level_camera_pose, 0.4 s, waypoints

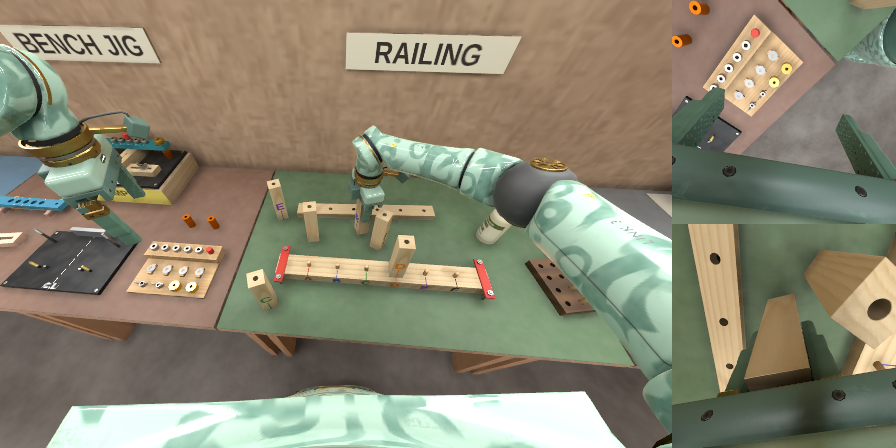R 78 500 438, 0 100 0, 26 0 -97, 35. L -360 312 272, 0 100 -1, 42 -1 -91, 110. Base. Head -1 52. Camera 1417, 0 78 62, 100 0 0
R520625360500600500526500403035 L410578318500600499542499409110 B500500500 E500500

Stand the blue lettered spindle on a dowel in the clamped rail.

R516595352500600500563499423024
